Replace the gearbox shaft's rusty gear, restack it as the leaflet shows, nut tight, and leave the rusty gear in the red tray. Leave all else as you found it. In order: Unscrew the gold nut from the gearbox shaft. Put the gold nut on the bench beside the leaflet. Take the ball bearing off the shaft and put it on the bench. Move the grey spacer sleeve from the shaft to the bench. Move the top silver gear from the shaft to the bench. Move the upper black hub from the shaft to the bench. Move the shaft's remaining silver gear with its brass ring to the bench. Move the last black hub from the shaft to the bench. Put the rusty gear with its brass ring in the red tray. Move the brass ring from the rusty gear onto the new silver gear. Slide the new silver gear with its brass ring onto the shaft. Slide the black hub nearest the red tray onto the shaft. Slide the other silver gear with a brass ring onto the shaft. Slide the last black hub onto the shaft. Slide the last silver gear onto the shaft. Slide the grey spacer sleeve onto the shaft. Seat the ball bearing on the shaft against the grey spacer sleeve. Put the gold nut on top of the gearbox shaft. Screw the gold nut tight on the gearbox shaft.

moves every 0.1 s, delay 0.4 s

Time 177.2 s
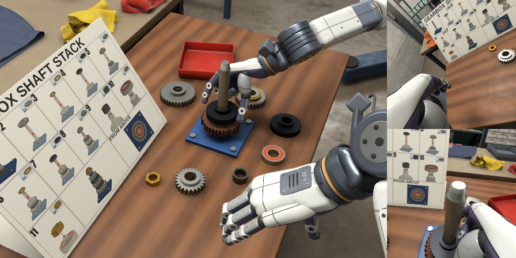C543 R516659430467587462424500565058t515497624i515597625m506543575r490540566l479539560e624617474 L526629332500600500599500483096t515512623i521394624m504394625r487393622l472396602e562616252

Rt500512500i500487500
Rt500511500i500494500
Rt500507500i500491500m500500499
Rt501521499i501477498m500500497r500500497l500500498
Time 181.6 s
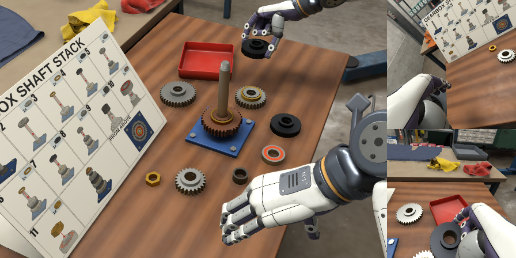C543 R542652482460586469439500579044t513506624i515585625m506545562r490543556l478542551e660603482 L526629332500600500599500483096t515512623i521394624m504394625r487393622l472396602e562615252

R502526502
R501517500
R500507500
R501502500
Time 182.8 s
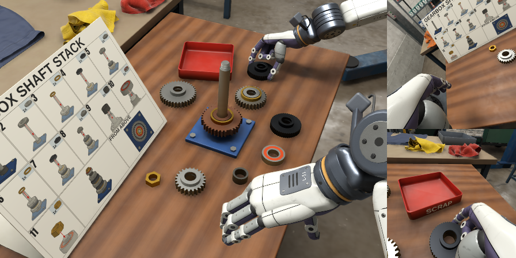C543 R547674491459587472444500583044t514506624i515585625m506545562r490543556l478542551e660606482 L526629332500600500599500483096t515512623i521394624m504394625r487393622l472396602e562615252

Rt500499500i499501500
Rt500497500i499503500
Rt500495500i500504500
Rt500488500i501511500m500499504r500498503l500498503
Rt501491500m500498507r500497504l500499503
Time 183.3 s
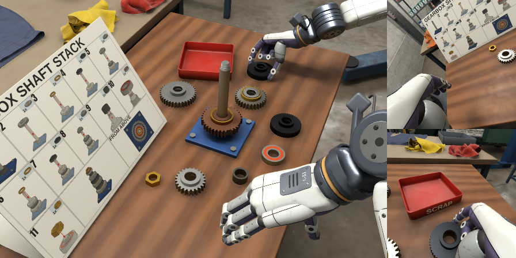C543 R547674492459587472444500583047t514505624i514588625m506545562r490543556l478542551e660606482 L526629332500600500599500483096t515512623i521394624m504394625r487393622l472396602e562615252

Rt501496500i501505500m500498507r500498507l500499503
Rt501502500m500500507l501498504
Rm500500505r500499503
Ri500499500r500500502l501499503
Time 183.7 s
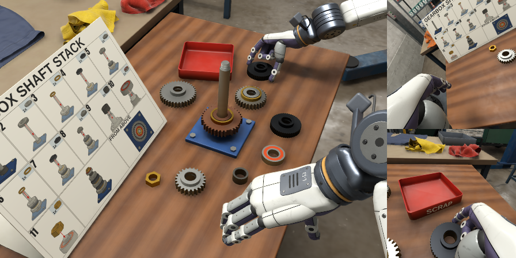C543 R547674491458587472444500583062t514494624i515598625m506544566r490541558l478541553e660606482 L526629332500600500599500483096t515512623i521394624m504394625r487393622l472396602e562615252

Rr500500502
Rm500500501r500500502l500500502
hold
R500496500t500491498i500509498r500500501l500500502
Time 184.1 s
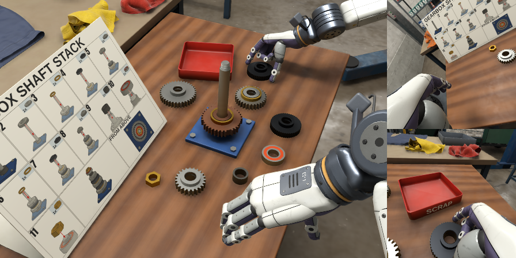C543 R547674491458587472444500583059t515496624i515597625m506543574r490540564l479539558e660606482 L526629332500600500599500483096t515512623i521394624m504394625r487393622l472396602e562615252

R500487499
R497481494t500493499
R491480482500498500500
R484484469500496500500
R477487457500494500500
R473488449500494500500
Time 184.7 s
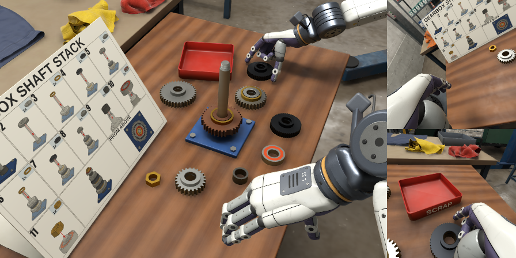C543 R547670491458587472444499583071t515488623i515605624m506543574r490540566l478539560e661605482 L526629332500600500599500483096t515512623i521394624m504394625r487393622l472396602e562615252

R472489446500493500500
R472490445500493500500
R473491447500493500500
R472492445499493500500e462511492
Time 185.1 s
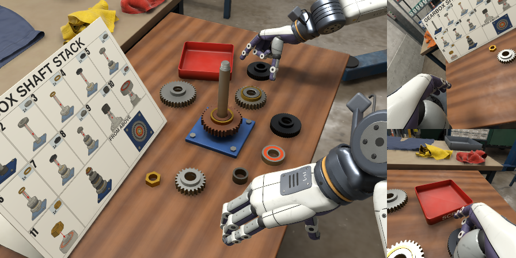C543 R539664476460587469438500579072t515488623i515606623m506543574r490540566l478539560e655608482 L526629332500600500599500483096t515512623i521394624m504394625r487393622l472396602e562615252

R473493446500494500500e461510490
R473495446500494500500e460510488
R475497450500494500500
R478502458500495500500
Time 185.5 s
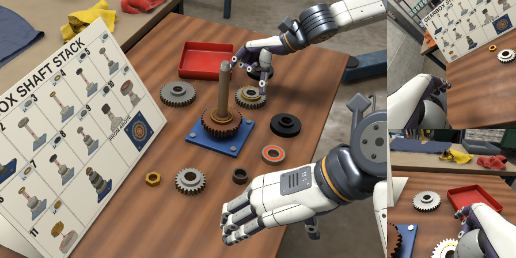C543 R530661457463587466432499573072t515488623i515606623m506543574r490540566l478539560e642613480 L526629332500600500599500483096t515512623i521394624m504394625r487393622l472396602e562615252

R485508471500496500500
R492515485
R497517494
R499514499
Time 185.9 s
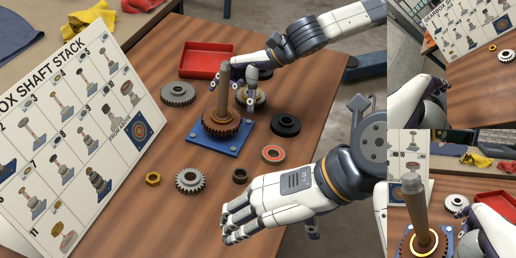C543 R519659436466587463426500567072t515488623i515606623m506543574r490540566l478539560e627617475 L526629332500600500599500483096t515512623i521394624m504394625r487393622l472396602e562615252

R500508500
hold
hold
Rt500514502i500488502
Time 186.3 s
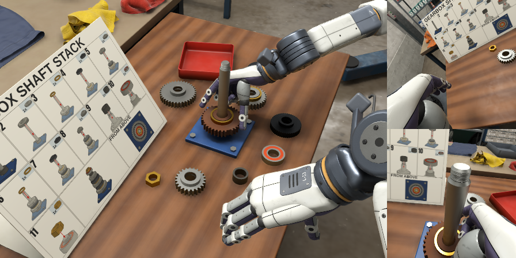C543 R516664431467587463425500566072t515488623i515606623m506543574r490540566l478539560e624620473 L526629332500600500599500483096t515512623i521394624m504394625r487393622l472396602e562615252

R500500500t500515502
Rt500505501
Rt500505502i500493502
Rt501524503i501476502m500500498r500500498l501500498
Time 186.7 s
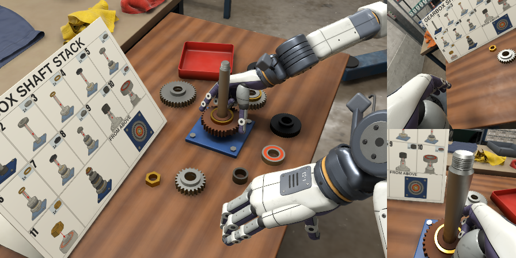C543 R516666430467587462425500566063t515493624i515599625m506543574r490540566l478539560e624620473 L526629332500600500599500483096t515512623i521394624m504394625r487393622l472396602e562615252

Rt502543500i502460499m500500497r500500497
Rt502550497i503453495m500500497r500500497l501500497
Rm500500497r500500497
Ri503453495m500500497r500500497l501500497
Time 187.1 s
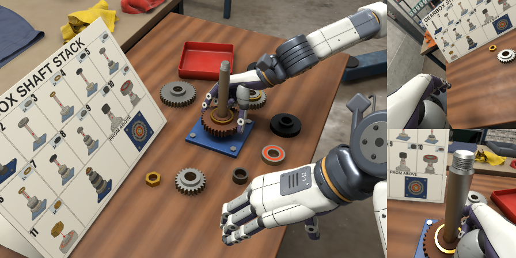C543 R516666431467587462425500566062t515494625i515597625m506543573r490540565l479539559e624620473 L526629332500600500599500483096t515512623i521394624m504394625r487393622l472396602e562615252

Rm500500497r500500497
hold
Rm500500497r500501497l500500498
R500496501
R500492501m500500497r500501497l500501498
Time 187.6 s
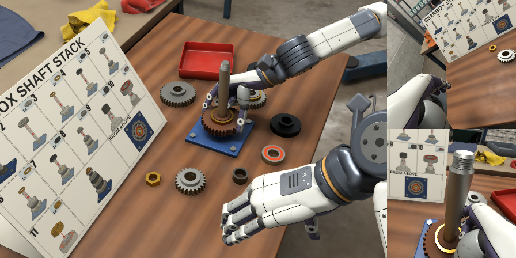C543 R516666430467587463425499566060t515495625i515597625m506543568r490540561l479539555e624620473 L526629332500600500599500483096t515512623i521394624m504394625r487393622l472396602e562615252

R499486501
R500480501m500501498r500501498l500501499
R500473501
R500467501
R500463501m500501499r499502499l500501499
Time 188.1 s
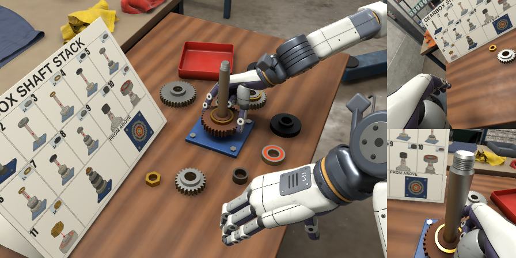C543 R516665430468587463425500566059t514496625i515597625m506543565r490541558l479540553e624620473 L526630332500600500599500483096t515512623i521394624m504394625r487393622l472396602e562615252

R502456503
R502457503
R501459502
R501462502
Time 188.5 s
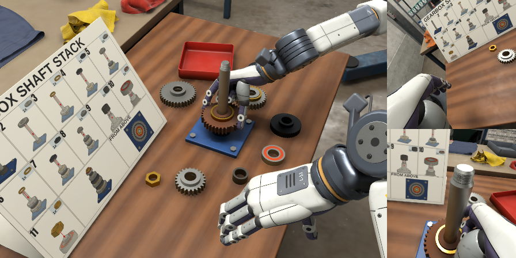C543 R516659430469587462425501566060t512496624i514597625m506545563r490542556l478541552e623618473 L526630332500600500599500483096t515512623i521394624m504394625r487393622l472396602e562615252

R501462502
R502462503
R502462503
R502462503
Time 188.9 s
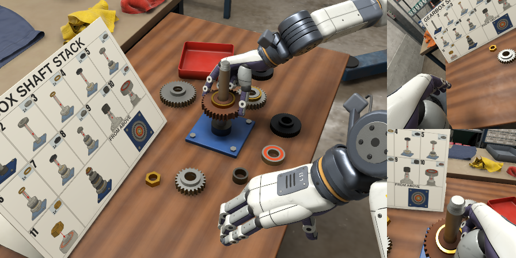C543 R516650430469587462424501566060t512496624i514597625m506545563r490543556l478541551e623614474 L526630332500600500599500483096t515512623i521394624m504394625r487393622l472396602e562615252

R501462502
R501463502
R502463503
R502463503
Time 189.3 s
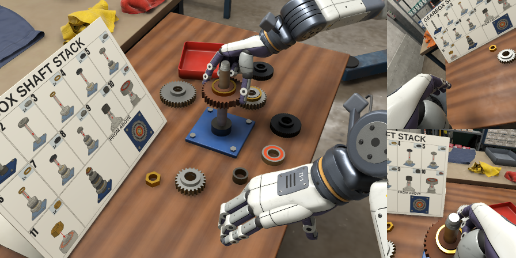C543 R516641430469587462424501565060t512496625i514597625m506545563r490543556l478541551e622612474 L525630332500600500599500483096t515512623i521394624m504394625r487393622l472396602e562615252

R502462503
R502462502
R502462503
R501463505
